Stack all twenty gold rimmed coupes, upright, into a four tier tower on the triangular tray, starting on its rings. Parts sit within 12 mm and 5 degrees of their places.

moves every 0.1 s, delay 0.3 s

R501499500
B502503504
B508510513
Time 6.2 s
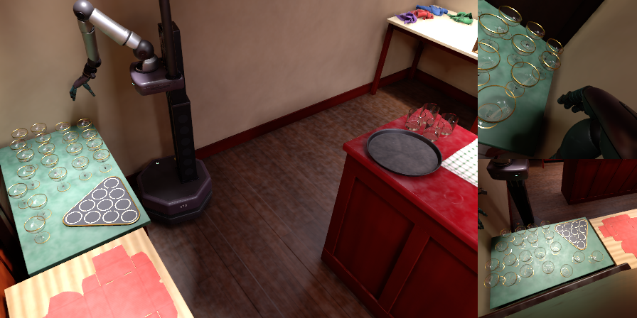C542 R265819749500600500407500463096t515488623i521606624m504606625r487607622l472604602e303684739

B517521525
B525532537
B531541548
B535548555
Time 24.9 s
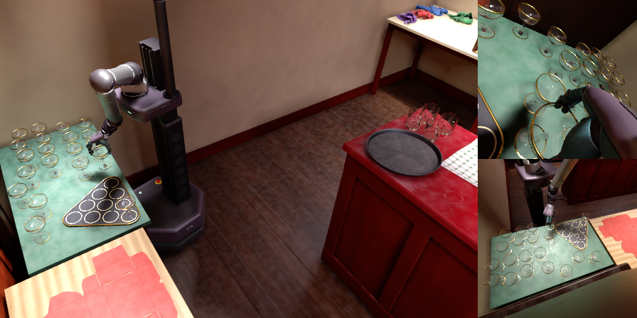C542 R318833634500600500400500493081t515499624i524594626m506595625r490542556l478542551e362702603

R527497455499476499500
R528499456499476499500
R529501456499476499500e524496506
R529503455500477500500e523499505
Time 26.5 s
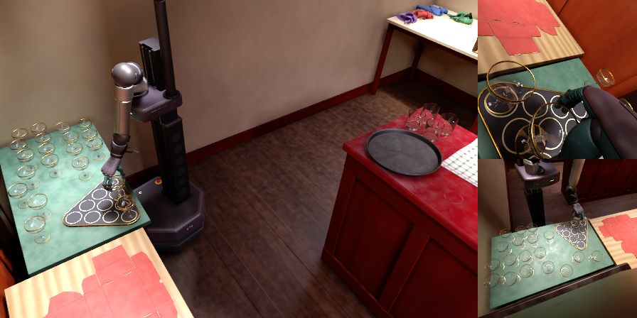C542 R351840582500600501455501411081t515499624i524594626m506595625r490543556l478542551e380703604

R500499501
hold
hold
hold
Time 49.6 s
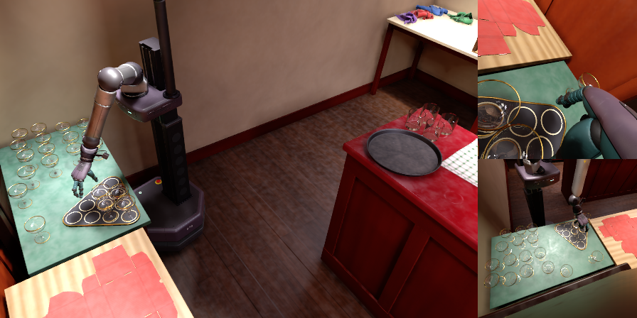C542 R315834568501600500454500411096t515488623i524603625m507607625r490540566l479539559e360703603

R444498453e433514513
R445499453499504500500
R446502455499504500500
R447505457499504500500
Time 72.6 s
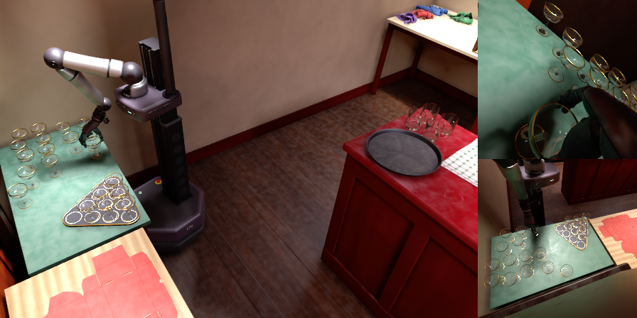C542 R294842669500600500416500446080t515499625i524594626m506595625r490541557l478541552e284711668

R506481435500492500500
R508487430500491500500
R509492428500491501500
R510495427499492501500
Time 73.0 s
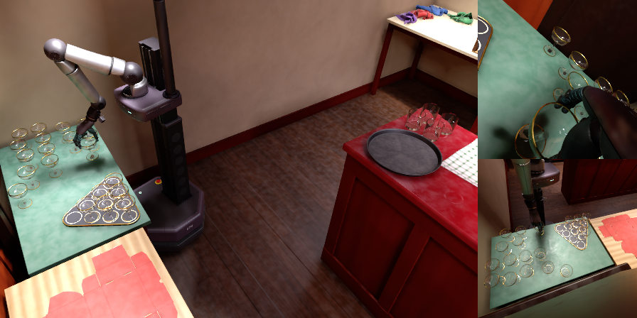C542 R295833651500600500420500439080t515499625i524594626m506595625r490542556l478541551e294697655

R510498427499492500500
R511500426499492500500
R510502426500492500500
R510504426500492500500
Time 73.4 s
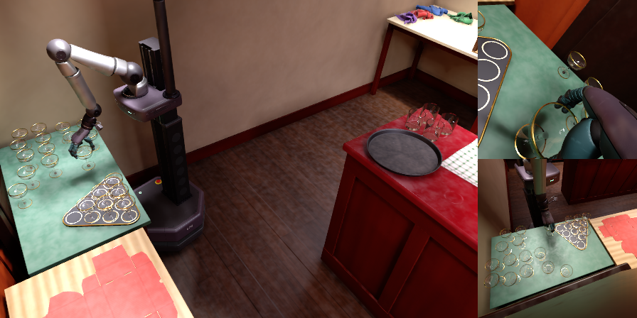C542 R298831627500600500427500432080t515499625i524594626m506595625r490542556l478541551e305693641

R510507428500492500500
R510509431499491500500t499512500r500501500
R509512437499491500500
R508515444499492500500
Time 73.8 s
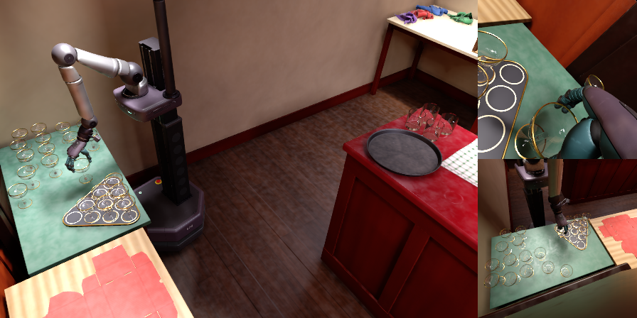C542 R301832602500600500433500426080t515499625i524594626m506595625r490542556l478541551e315693629

R506518454500493501500
R505519466500495501500
R503516479
R501509491499498500500
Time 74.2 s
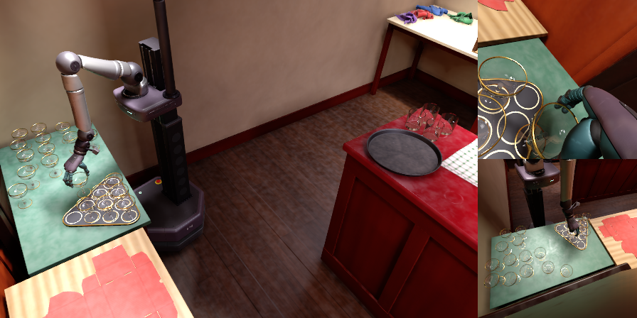C542 R304837583500600500440500420080t514499624i524594626m506595625r490543556l478541551e320699620

R500504498
R500500501
hold
hold
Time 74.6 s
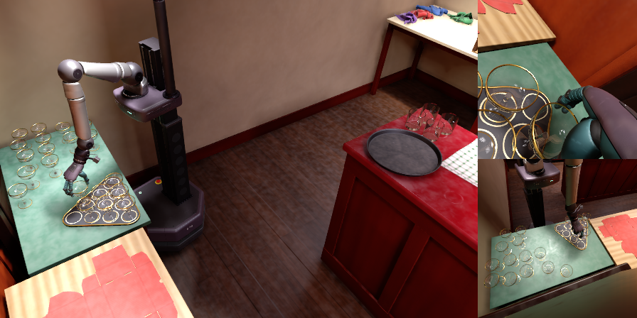C542 R305842577500600500443500418080t514499624i524594626m506595625r490543556l478541551e321703616

Rt501513501
hold
R499499502
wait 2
R500498502
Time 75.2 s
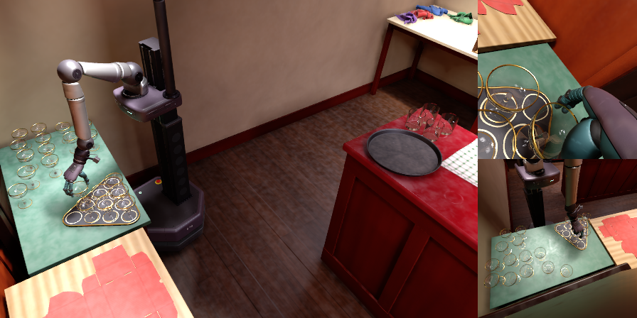C542 R305842577500600500443500418080t515499624i524594626m506595625r490543556l478541551e320703616

hold
hold
hold
R503505499
R506510498
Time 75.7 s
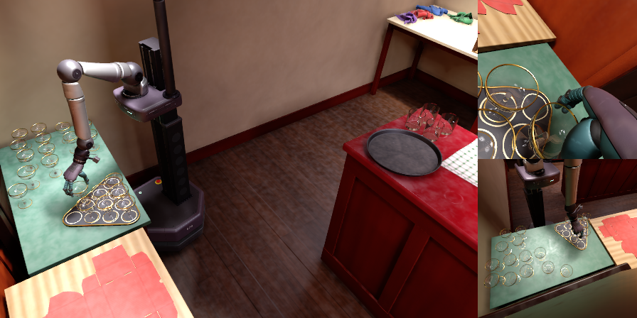C542 R305842577500600500443500418080t515499624i524594626m506595625r490543556l478541551e320703617

R507513497
R506512497500500501500
R504510498
R503509500
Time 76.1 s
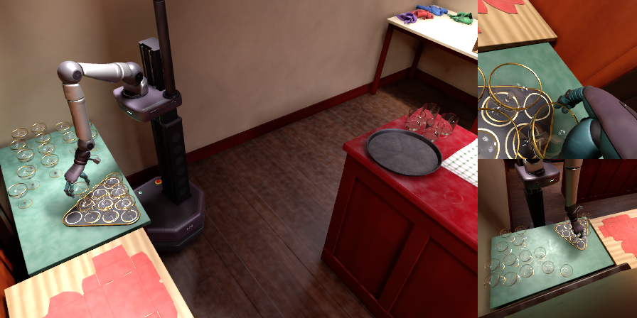C542 R306844576500600500443500418080t515499624i524594626m506595625r490543556l478541551e321706615

hold
hold
hold
Rt501510501i500496500m500495500
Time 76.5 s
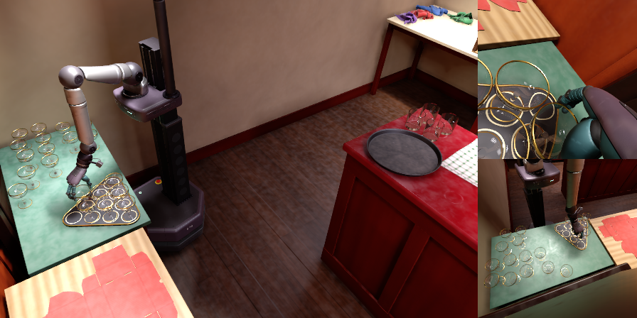C542 R307848576499600500443500418080t515499624i524594626m506595625r490543556l478541551e322709613

Rt500503500i500499500m500498500
Rt500499500i500501500m500501500
R500499501t500497500i500503500m500503500
Rt500495500i500503501m500505500
Rt500489499i500506500m500510500r500499502l500499504
Rt501492499i500507499r500498506l500499503
Ri500506498r500499504l501498506
Rl501500503
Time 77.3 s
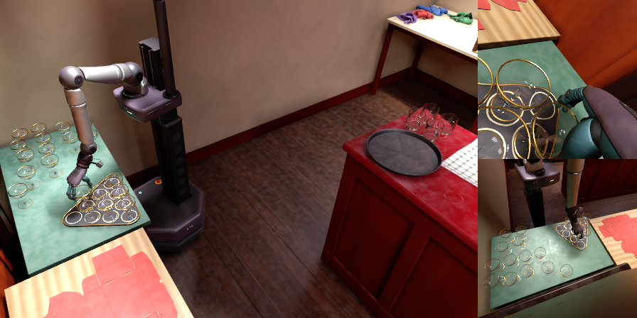C542 R307848576499600500443500418090t514494624i524598626m506600625r490543556l478541551e322709613

R499496502r500500502l500501503
R499491503500501500500l500500502
R494482504r500500502
R487471506500503500500r500500502
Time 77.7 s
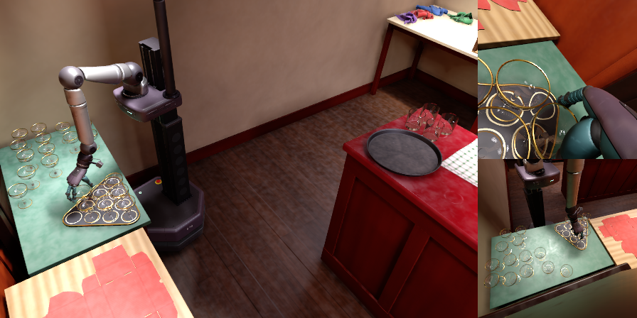C542 R307848576499600500443499418096t515487623i524602625m506606625r490541561l478540557e322709613

R475466506500504500500r500500502l501500501
R462467506500505499500r500500502
R450475506500505499500l500499501
R439483506500505499500r500499501
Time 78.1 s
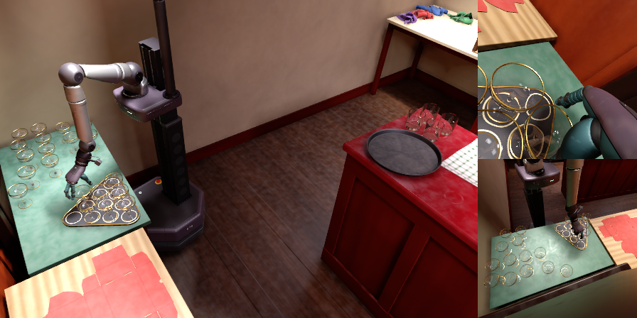C542 R305842577499600500441500419096t515487623i524601626m506606625r490541564l478540558e322702616

R433490505500505500500r500499501
R429494505500506500500
R427497505500506500500
R426498506500506500500
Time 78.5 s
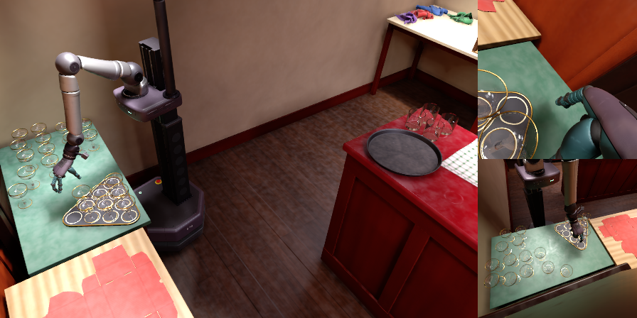C542 R288834578500600500437500422096t515487623i524601626m506606625r490541566l478539560e314698625

R425498506499506500500
R426499507499505500500
R427501507499505501500
R430505507500506501500
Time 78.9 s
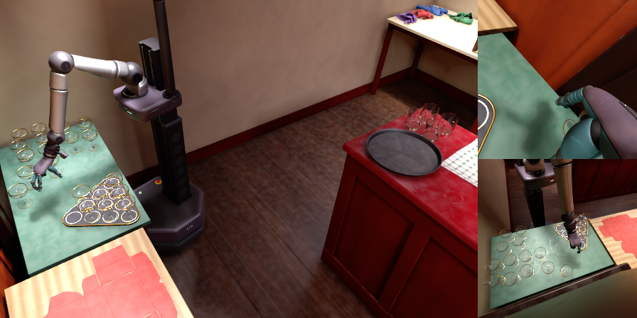C542 R264833579500600501432501427096t515487623i524601626m506606625r490540566l478539560e304703633

R436511506500506501500
R444519505500506500500
R456523504500505500500
R470523504
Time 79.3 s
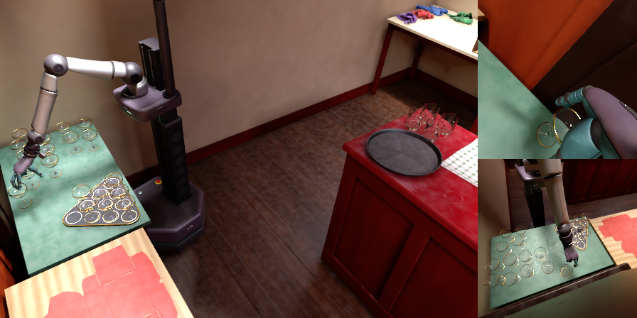C542 R240834581500600500428500431096t515487623i524601626m506606625r490540566l478539560e294712639

R483517502
R493510502499501501500
hold
hold
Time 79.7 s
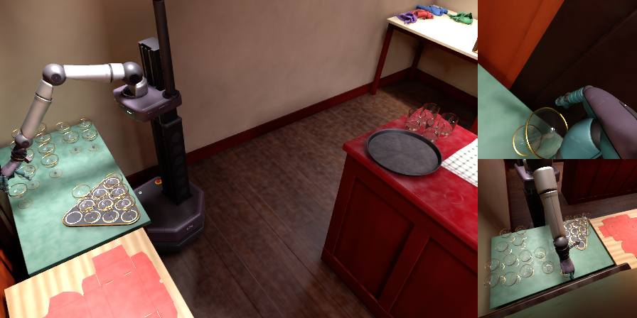C542 R226841582501600501424501435096t515487623i524601626m506606625r490540566l478539560e290724640

hold
hold
hold
R501499500
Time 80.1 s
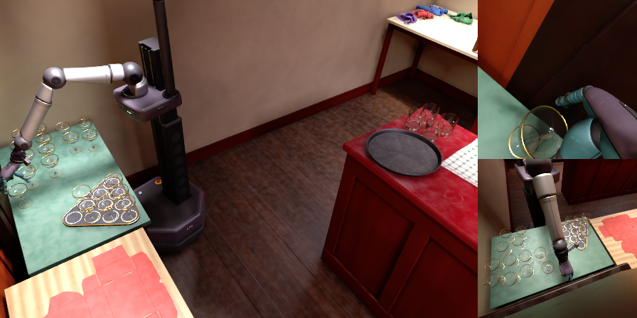C542 R225843582500600500424500435096t515487623i524601626m506606625r490540566l478539560e289725641

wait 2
R501511499t500512502i500491500m500488500
R501521499
R501522499t500507501i500492499m500489500
R501514500i500505499m500495500
R501506501t500503501i500501500m500499500
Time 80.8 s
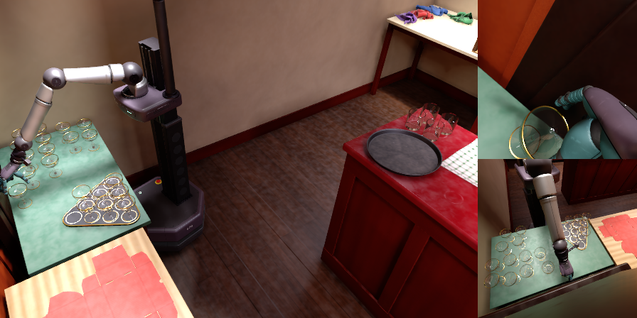C542 R225846581500600500424500435084t515497625i524594626m506597625r490540566l478539560e289728640

R501503501t500509501i500498500m500498500r500500498l501501498
Rt500513501i500494501m500496500r500500497l501501497
Rr500500497
Rt501512501i499494501m500493500r500500497l501500497
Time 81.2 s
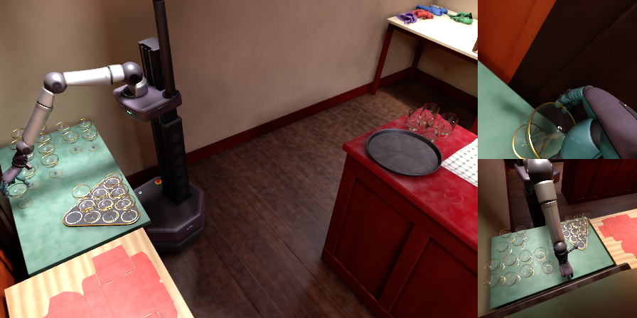C542 R225850581500600500424500435083t515497625i524595625m506595625r490540566l478539559e289731640

Rt501511501r500500497
Rr500500497l500500498
Rr500500497l500500498
R502497501
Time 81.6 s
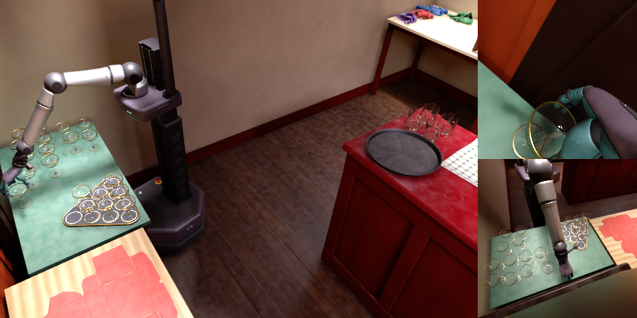C542 R225850581500600500424500435081t515499625i524594626m506595625r490540561l479539555e289731640

R503492502r500501497l500501498
R509481503501501500500
R516469506500502500500
R528461509500503500500t500511501r499501499l500501499
